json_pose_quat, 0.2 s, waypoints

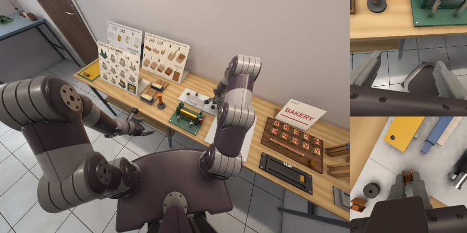R 439 -410 28, 2 -32 -95, -100 -7 1, 17. L 326 110 131, 36 -50 -79, -80 -60 1, 94. Base. Camera 9 -11 744, 50 -7 -86, -15 -99 0
{"right": {"position": [0.439, -0.410, 0.028], "rotation": [0.113, 0.723, -0.671, 0.116], "gripper": 0.017}, "left": {"position": [0.326, 0.110, 0.131], "rotation": [0.149, 0.847, -0.421, 0.288], "gripper": 0.094}, "base": [0.000, 0.000, 0.000]}

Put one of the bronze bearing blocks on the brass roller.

{"right": {"position": [0.439, -0.409, 0.043], "rotation": [0.111, 0.732, -0.662, 0.117], "gripper": 0.000}, "left": {"rotation": [0.149, 0.847, -0.421, 0.289]}, "base": [0.000, 0.000, 0.001]}
